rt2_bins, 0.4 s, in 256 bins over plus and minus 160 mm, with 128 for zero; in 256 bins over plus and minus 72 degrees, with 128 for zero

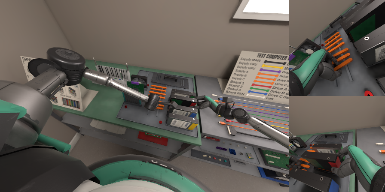R 497 -159 69, -2 77 -64, 100 2 -2, 20, tips 15 27 125, 25 61 126, 7 62 125, -10 43 56, -22 41 51. L 440 64 26, 0 0 -100, -99 -14 0, 9, tips 15 -30 124, 15 -63 125, 6 -44 74, -10 -40 66, -22 -39 60. Base. Head 17 49. Camera 87 22 562, 61 19 -77, 28 -96 -1

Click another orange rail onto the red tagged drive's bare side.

0 128 128 128 128 128 128 241 128 128 128 128 128 128 128 128 128 128 128 128 128 128 128 128 128 128 128 128 128 253 128 124 128 128 132 128 128 128 128 128 128 128 128 128 128 128 128 128 128 128
